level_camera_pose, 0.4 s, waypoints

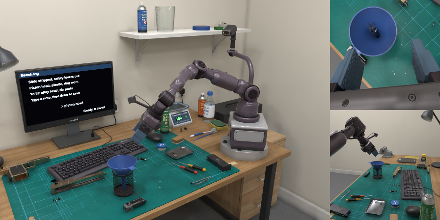R -104 464 1044, -62 79 0, 0 0 100, 70. Camera 700, 0 33 94, 100 0 0
R474616511438579500500500600070

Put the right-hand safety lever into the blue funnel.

done
